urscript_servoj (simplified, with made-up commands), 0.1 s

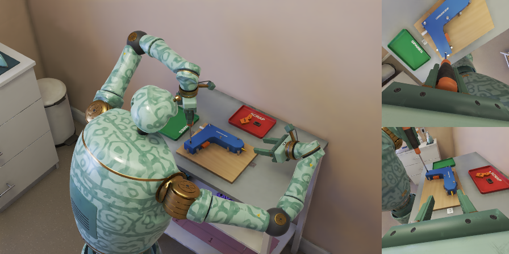R joints 83 46 -52 81 -80 105 -104, 565 -165 123, -24 88 -41, 96 27 -1, 56. L joints 141 26 -88 116 -93 111 -158, 399 64 196, 0 0 -100, -55 -84 0, 31. Torso joints 148. Base. Camera -444 -1041 1514, 43 56 -70, 79 -61 0
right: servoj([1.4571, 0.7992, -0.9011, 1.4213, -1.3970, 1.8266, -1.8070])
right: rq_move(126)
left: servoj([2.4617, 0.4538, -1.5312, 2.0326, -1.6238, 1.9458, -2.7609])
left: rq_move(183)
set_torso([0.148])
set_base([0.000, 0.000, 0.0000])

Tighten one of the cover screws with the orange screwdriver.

right: servoj([1.4585, 0.7982, -0.9015, 1.4197, -1.3975, 1.8274, -1.8071])
left: servoj([2.4614, 0.4517, -1.5348, 2.0313, -1.6245, 1.9470, -2.7699])
left: rq_move(255)
set_base([0.000, 0.000, -0.0003])
